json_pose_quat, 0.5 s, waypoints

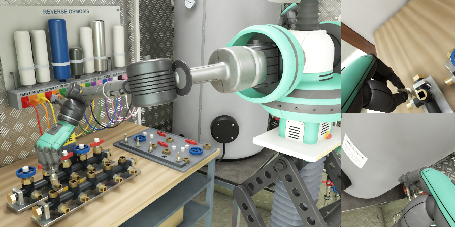R 264 -355 486, -1 0 -100, 88 -48 -1, 96, tips 15 -12 123, 21 106 124, 4 106 125, -13 107 122, -28 104 102. L 392 618 158, -1 0 -100, 20 -98 0, 0, tips 17 -38 125, 17 -55 126, 6 -45 63, -10 -43 56, -22 -41 51. Base. Camera -415 908 597, 70 -64 -32, -67 -74 1
{"right": {"position": [0.264, -0.355, 0.486], "rotation": [0.004, -0.859, -0.512, 0.004], "gripper": 0.096, "thumb": [0.015, -0.012, 0.123], "index": [0.021, 0.106, 0.124], "middle": [0.004, 0.106, 0.125], "ring": [-0.013, 0.107, 0.122], "little": [-0.028, 0.104, 0.102]}, "left": {"position": [0.392, 0.618, 0.158], "rotation": [0.001, 0.995, 0.100, -0.004], "gripper": 0.000, "thumb": [0.017, -0.038, 0.125], "index": [0.017, -0.055, 0.126], "middle": [0.006, -0.045, 0.063], "ring": [-0.010, -0.043, 0.056], "little": [-0.022, -0.041, 0.051]}, "base": [0.000, 0.000, 0.000]}

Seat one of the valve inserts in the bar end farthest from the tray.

{"left": {"position": [0.404, 0.621, 0.137], "rotation": [-0.014, 0.989, 0.137, -0.047], "thumb": [0.019, -0.052, 0.120], "index": [0.019, -0.040, 0.120], "little": [-0.021, -0.041, 0.051]}}
